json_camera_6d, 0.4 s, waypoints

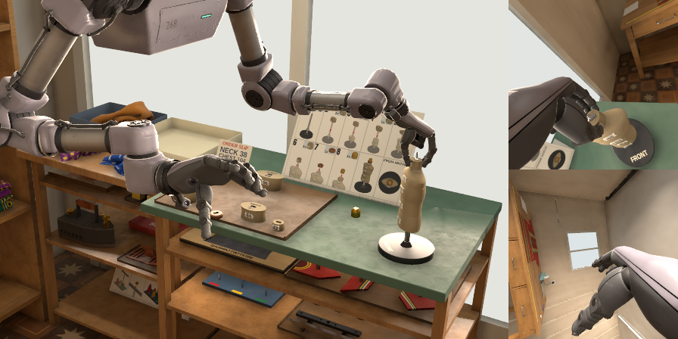R -38 68 1139, 41 62 -67, 76 -64 -13, 96, tips 15 -12 123, 26 105 124, 5 106 125, -16 106 122, -40 102 103. L 416 -20 1748, -2 93 38, -99 4 -13, 24, tips 14 -27 124, 22 -66 125, 5 -66 125, -12 -43 56, -28 -41 51. Base. Camera 896, 2 -93 -38
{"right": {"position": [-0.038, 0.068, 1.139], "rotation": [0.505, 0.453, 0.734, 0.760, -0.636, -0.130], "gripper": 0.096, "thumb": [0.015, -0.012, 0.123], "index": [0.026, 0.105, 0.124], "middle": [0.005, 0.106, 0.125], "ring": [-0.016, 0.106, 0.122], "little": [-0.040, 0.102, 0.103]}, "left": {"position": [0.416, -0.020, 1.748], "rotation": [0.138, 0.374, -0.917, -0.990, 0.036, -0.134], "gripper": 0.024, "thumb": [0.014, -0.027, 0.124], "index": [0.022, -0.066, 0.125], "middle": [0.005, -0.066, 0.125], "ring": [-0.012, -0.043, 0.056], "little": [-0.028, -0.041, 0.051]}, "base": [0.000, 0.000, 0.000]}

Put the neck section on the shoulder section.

{"right": {"position": [-0.037, 0.068, 1.139], "rotation": [0.505, 0.453, 0.735, 0.761, -0.635, -0.132], "gripper": 0.096, "thumb": [0.015, -0.012, 0.123], "index": [0.026, 0.105, 0.124], "middle": [0.005, 0.106, 0.125], "ring": [-0.016, 0.106, 0.122], "little": [-0.040, 0.102, 0.103]}, "left": {"position": [0.416, -0.016, 1.750], "rotation": [0.138, 0.374, -0.917, -0.990, 0.038, -0.134], "gripper": 0.026, "thumb": [0.015, -0.026, 0.124], "index": [0.022, -0.067, 0.125], "middle": [0.005, -0.067, 0.125], "ring": [-0.012, -0.043, 0.056], "little": [-0.028, -0.040, 0.051]}, "base": [0.000, 0.000, 0.000]}
